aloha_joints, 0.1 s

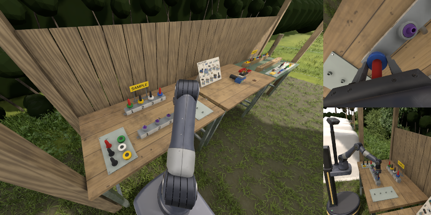R joints 42 57 55 0 67 168, 500 -391 941, 0 0 -100, 50 87 0, 54. Torso joints 546. Base. Camera 11 106 1579, 62 -41 -67, -55 -84 0
[0.725, 1.000, 0.968, -0.003, 1.173, 2.936, 0.49, 0.546, 0.000, 0.000, 0.000]

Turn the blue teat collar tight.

[0.725, 1.000, 0.968, -0.003, 1.175, 2.771, 0.63, 0.546, 0.000, 0.000, 0.000]
